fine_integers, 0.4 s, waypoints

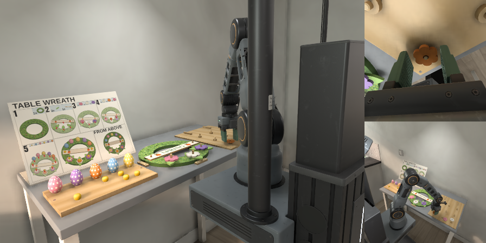R 357 -196 28, 0 0 -100, -41 -91 0, 46. Base. Camera -385 625 347, 78 -58 -21, -61 -79 -6
35685,-19587,2848,-30718,6560,25,4612,0,0,0

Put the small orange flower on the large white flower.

35681,-19566,2253,-30764,6370,-20,2512,2,3,-1
